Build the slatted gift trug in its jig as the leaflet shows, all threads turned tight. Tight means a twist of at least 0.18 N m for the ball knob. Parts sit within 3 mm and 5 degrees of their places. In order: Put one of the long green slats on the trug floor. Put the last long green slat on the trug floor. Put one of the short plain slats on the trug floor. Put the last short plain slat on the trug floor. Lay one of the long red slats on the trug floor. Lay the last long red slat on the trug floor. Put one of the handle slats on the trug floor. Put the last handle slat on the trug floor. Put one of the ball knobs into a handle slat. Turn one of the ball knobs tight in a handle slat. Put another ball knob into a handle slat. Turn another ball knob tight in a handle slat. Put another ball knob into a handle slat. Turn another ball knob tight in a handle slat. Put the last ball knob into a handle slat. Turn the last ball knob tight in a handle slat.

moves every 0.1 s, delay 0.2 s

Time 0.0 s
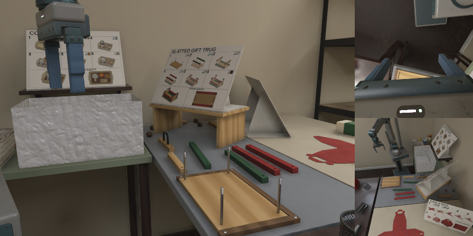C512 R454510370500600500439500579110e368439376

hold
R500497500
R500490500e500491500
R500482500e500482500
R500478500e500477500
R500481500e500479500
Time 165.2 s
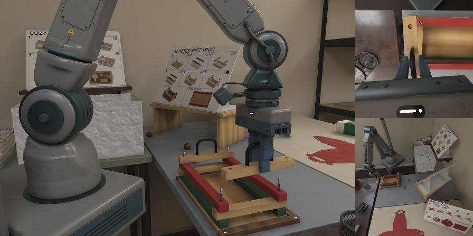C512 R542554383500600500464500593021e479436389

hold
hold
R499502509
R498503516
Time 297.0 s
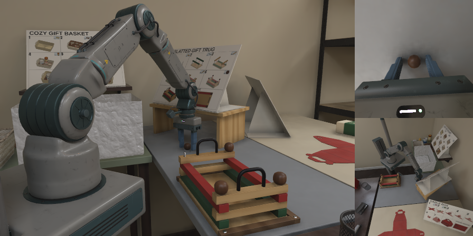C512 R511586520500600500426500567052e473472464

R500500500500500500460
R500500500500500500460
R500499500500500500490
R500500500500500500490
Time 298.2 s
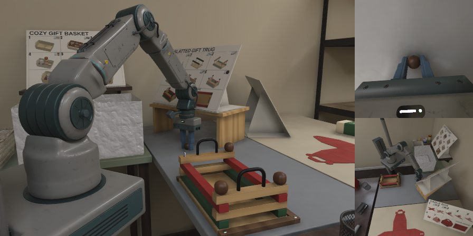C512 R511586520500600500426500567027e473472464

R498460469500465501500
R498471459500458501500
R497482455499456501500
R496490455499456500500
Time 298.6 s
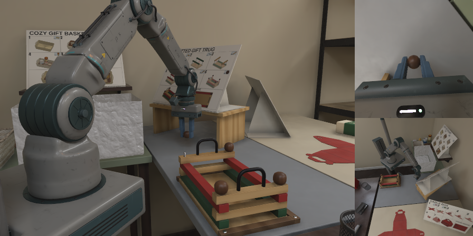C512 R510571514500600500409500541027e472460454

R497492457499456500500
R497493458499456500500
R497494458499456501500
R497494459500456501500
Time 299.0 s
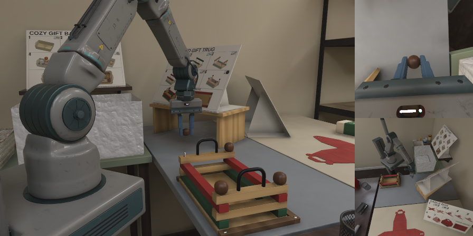C512 R509565495500600500402500479027e475449439

R497494459500456501500
R497493458500455500500
R497493458500455500500
R497493456500456500500
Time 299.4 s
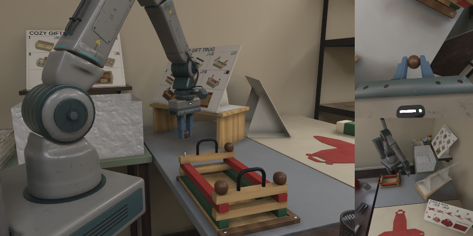C512 R508562478500600500434500425027e476442425

R497493454499456500500
R496493452499456500500
R496493450499458501500
R496493454500465501500
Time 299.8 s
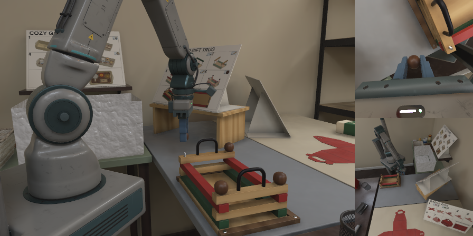C512 R506560460501600500491500400027e473436411

R497494463500474500500
R499496479500485500500
R500499493
hold
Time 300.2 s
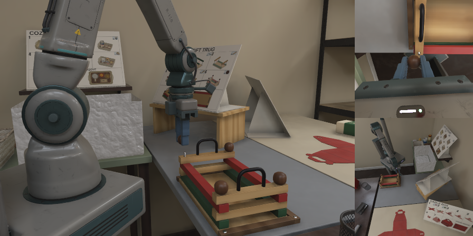C512 R505557441500600500541500409027e465432400

R500500500
R500501500
R503507501
R507514501
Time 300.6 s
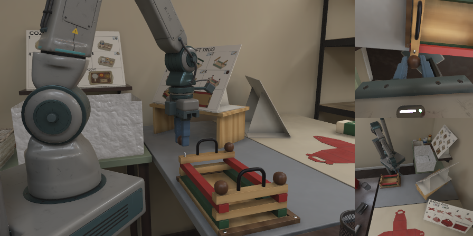C512 R505557440500600500545500411027e464431399

R506514501
R502510501
R499507500
R500507500
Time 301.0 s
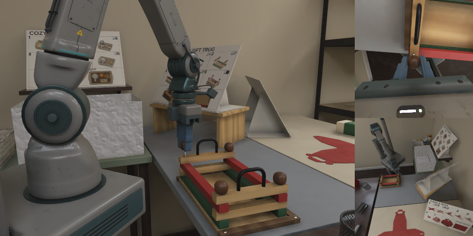C512 R507561440500600500545500411027e470433400

R501505500
R500502500
hold
hold
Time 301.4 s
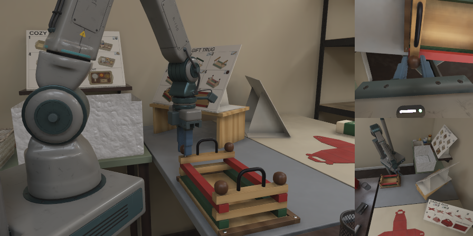C512 R506564440500600500545500411027e472434401

hold
R500502500
R500503500500503500500
R500503500500520500500
R500502500500537500500
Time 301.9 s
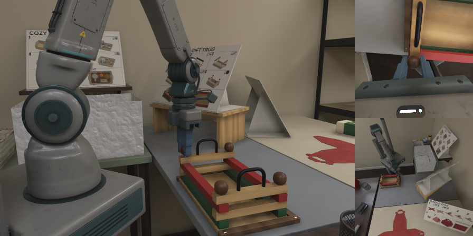C512 R506564440500600500545500411027e473434402

R500502500500547500500
R500501500500549500500
R500501500500550500500
R500501500500550500500
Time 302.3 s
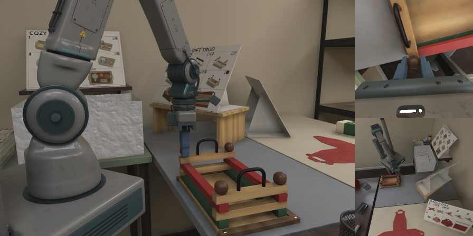C512 R506564440500600500503500400027e472434404

R501501499500550500500
R501501499500550500500
R500500499500550500500
R500500499500549500500
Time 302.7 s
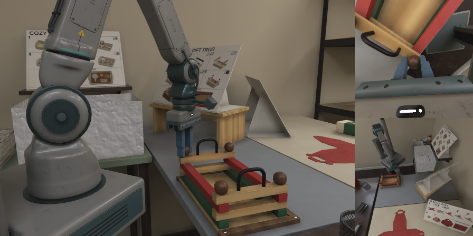C512 R506565440500600500438500422027e470434406

R500501499500549500500
R500501499500549500500
R500501499499550500500
R500500499499550500500
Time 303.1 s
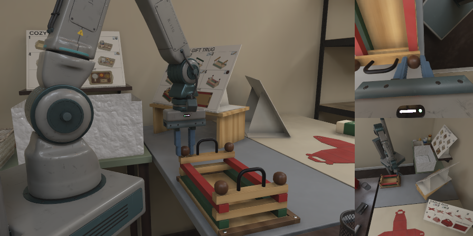C512 R506565440500600500402500480027e468434409

R500501499500549500500
R500501499500549500500
R500501499500549500500
R500500499500549500500
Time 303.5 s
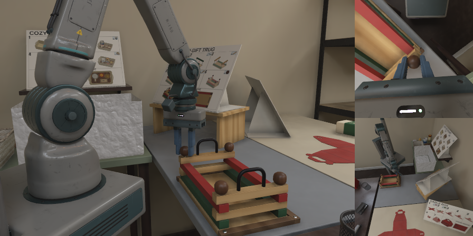C512 R506565440500600500413500549027e466434411

R500501499500549500500
R500501499500549500500
R500501499500549500500
R500500499500549500500
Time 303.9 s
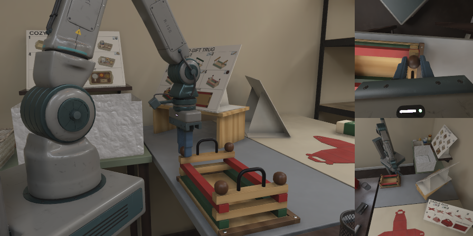C512 R506565440500600500465499594027e464434414

R500501499500549499500
R500501499500549499500
R500501499500549500500
R500501500500549500500
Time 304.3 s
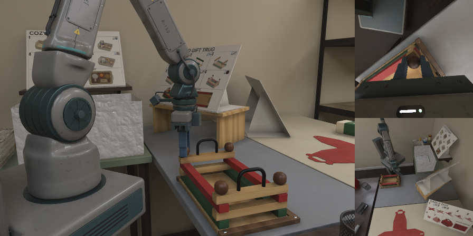C512 R506565440500600500534500594027e462434417

R500500500500549500500
R500500500500549500500
R501501500500549499500
R501501500500549499500
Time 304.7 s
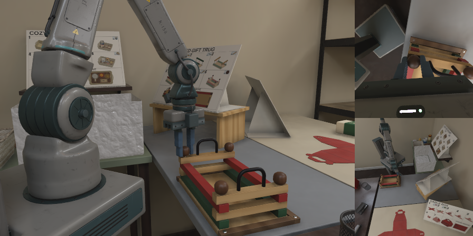C512 R506565440500600500587500550027e459435420

R501501500500549499500
R501500500500547499500
R501500500500533499500
R501500500500515499500
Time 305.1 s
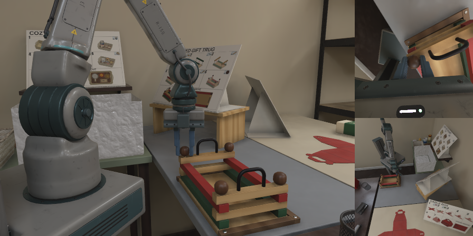C512 R506565440500600500598500482027e456436424

hold
hold
R501500500500499499510
R500499500500495500509
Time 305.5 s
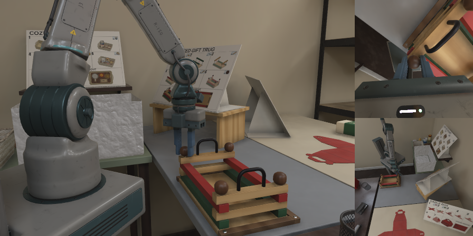C512 R506565440500600500588500453027e455436427

R499499500500475500500
R500500500500454500500
R500500500500442500500
R501500500500440500500
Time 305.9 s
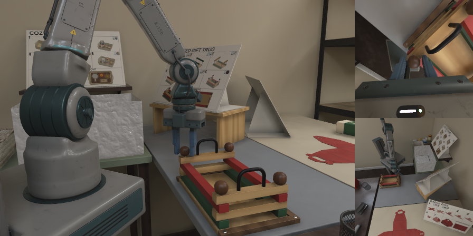C512 R506565440500600500594500466036e455436425

R500500500499439500500
R500500500499439501500
R500500500500439501500
R500500500500440501500
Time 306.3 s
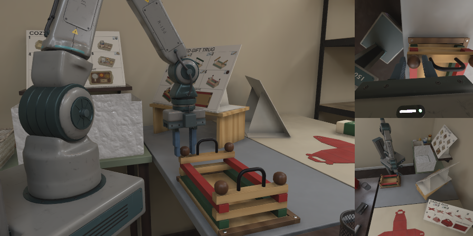C512 R506565440500600500588500548036e459435420

R500500500500440500500
R500500500500439500500
R500500500500439501500
R500500499500440501500
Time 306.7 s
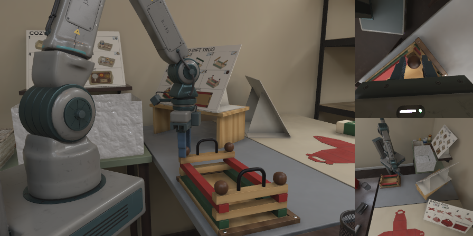C512 R506565440500600500520500598036e462434416

R500500500500440500500
R500500500500439500500
R500499500500439500500
R500499500500439500500
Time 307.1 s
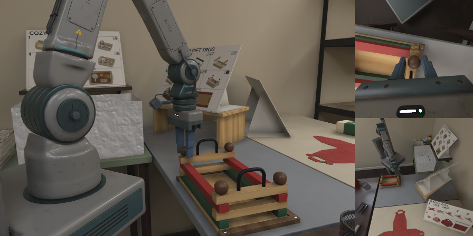C512 R506565440500600500438500579036e465434413

R500500500500440500500
R500500500500440500500
R501500500500439500500
R500500500500439500500
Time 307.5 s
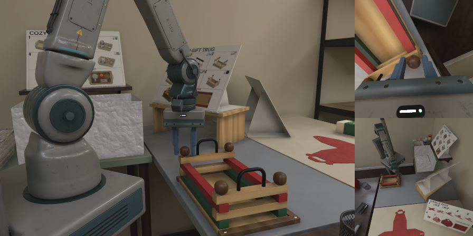C512 R506564440500600500400500503036e467434409

R500500500500439500500
R500500500500440500500
R500500500500440500500
R500500500500439500500
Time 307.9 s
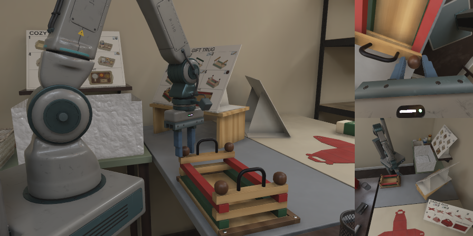C512 R506564440500600500433500425036e469434406

R500500500500439500500
R500500500500443500500
R500500500500464500500
R500500500500486500500
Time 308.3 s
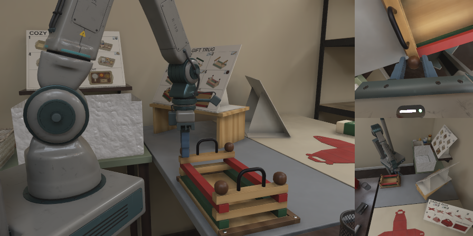C512 R507564440500600500514500401036e472434403

hold
hold
R500500500500500500464
hold
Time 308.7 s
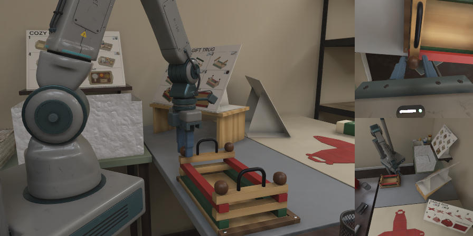C512 R507564440500600500545500411036e473434402

hold
hold
R500500500500504500500
R500500500500525500500
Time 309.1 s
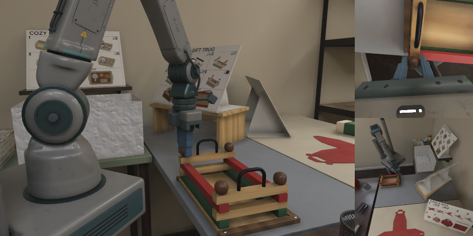C512 R507564440500600500545500411027e473434402

R500500500500547500500
R500500500500558500500
R500500500500560500500
R500500501500561500500
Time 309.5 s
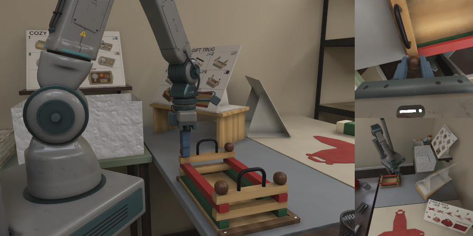C512 R507564440500600500503500400027e472434403

R500500501500561500500
R500500501500561500500
R500500501500560500500
R500500500500560500500
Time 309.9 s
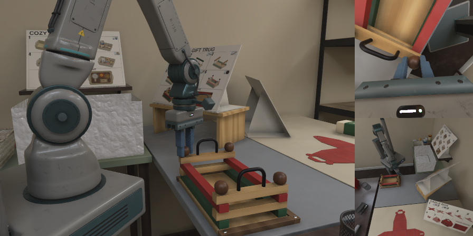C512 R507564440500600500425500433027e470434406

R500500500500561499500
R500500500500561499500
R501500500500561500500
R501500500500561500500
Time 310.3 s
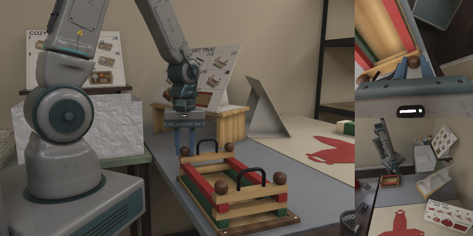C512 R506565440500600500401500514027e467434409

R501500500500561500500
R501500500500561500500
R501500500500561499500
R501499500500560499500
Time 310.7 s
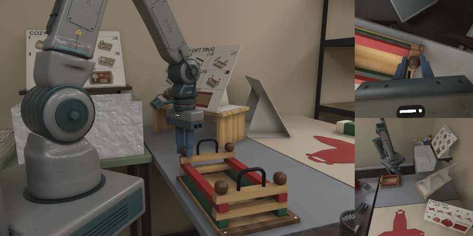C512 R506565440500600500447500585027e465434412

R501499499500560500500
R501499499500561500500
R501499499500561499500
R501500499500561499500
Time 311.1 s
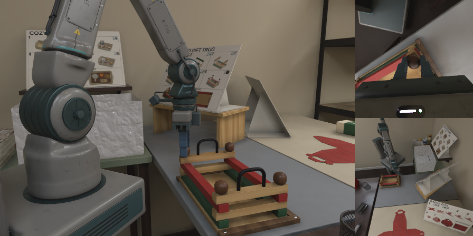C512 R506565440500600500530500595027e462434416

R501500499500561499500
R501499499500561499500
R501499499500561499500
R501499499500560499500
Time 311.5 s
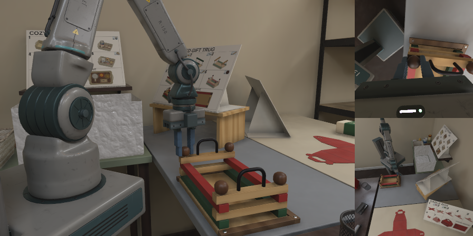C512 R506565440500600500592500538027e460435420

R501499499500556499500
R501499499500537499500
hold
hold
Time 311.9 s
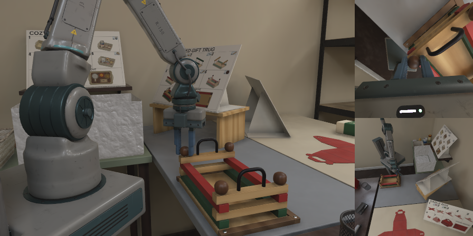C512 R506565440499600500591501459027e456436425

hold
R500499500500500500510
R500500500500496500509
R500500500500475500500
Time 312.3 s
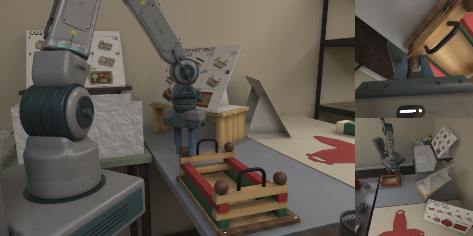C512 R506565440500600500589500454032e455436426

R500501500499453500500
R500500500499442500500
R500500500500440500500
R500500500500439500500
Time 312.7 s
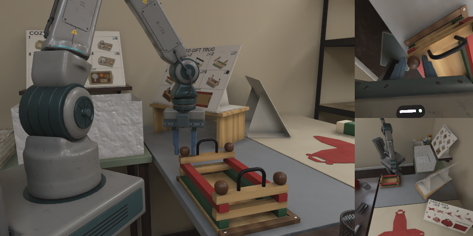C512 R506565440500600500600500496036e457436424

R500500499500439501500
R500500500500439501500
R500500500500440501500
R500500500500440500500
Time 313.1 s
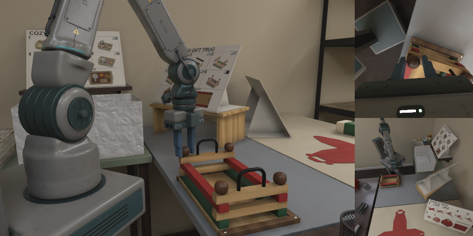C512 R506565440500600500568500574036e460435419

R500500500500439500500
R500500500500439500500
R500500500500439501500
R500500500500440501500
